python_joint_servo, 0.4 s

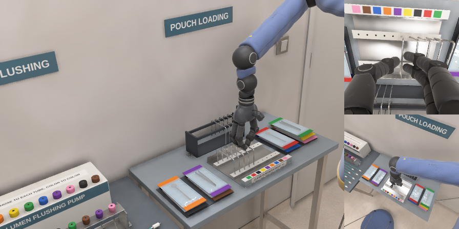R joints 97 41 -121 122 -64 -9 95, 593 -206 101, 0 1 -100, 31 95 1, 6, tips 0 -15 177, 15 13 178, -15 14 178. Torso joints 858. Base. Camera 21 936 859, 57 -69 -44, -79 -61 -6
arm.servo_j([1.690, 0.721, -2.112, 2.133, -1.121, -0.161, 1.667])
arm.gripper.move(0.006)
arm.move_thumb(0.000, -0.015, 0.177)
arm.move_index(0.015, 0.013, 0.178)
arm.move_middle(-0.015, 0.014, 0.178)
torso.move(0.858)
base.move(0.000, 0.000, 0.000)

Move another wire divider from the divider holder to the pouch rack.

arm.servo_j([1.704, 0.715, -2.100, 2.139, -1.135, -0.144, 1.681])
arm.gripper.move(0.008)
arm.move_index(0.015, 0.014, 0.178)
arm.move_middle(-0.015, 0.015, 0.178)
